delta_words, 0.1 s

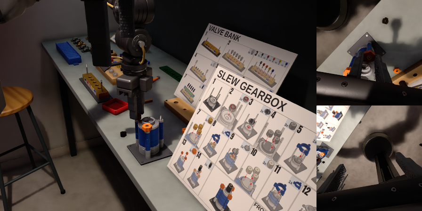R -56 123 424, 0 100 0, -16 0 -99, 110. L -67 448 832, 0 100 0, 49 0 87, 25. Camera 567, -1 46 89, 100 1 0

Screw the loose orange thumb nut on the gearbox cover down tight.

R right 0 L right 0 cw 29 close 24
